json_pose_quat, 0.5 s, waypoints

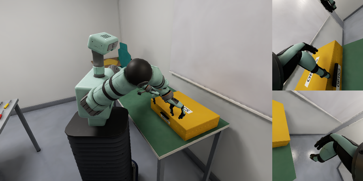R 473 -149 1063, 0 0 -100, 88 -48 0, 26, tips 13 20 104, 18 58 105, 4 59 105. L 416 98 995, 35 -15 -93, -84 38 -38, 80, tips 12 7 104, 17 -86 105, 4 -86 105. Base. Camera 290 -789 1556, -5 89 -46, 100 3 -4
{"right": {"position": [0.473, -0.149, 1.063], "rotation": [0.000, -0.860, -0.510, -0.001], "gripper": 0.026, "thumb": [0.013, 0.020, 0.104], "index": [0.018, 0.058, 0.105], "middle": [0.004, 0.059, 0.105]}, "left": {"position": [0.416, 0.098, 0.995], "rotation": [0.108, -0.531, 0.825, -0.160], "gripper": 0.080, "thumb": [0.012, 0.007, 0.104], "index": [0.017, -0.086, 0.105], "middle": [0.004, -0.086, 0.105]}, "base": [0.000, 0.000, 0.000]}

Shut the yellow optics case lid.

{"done": true}
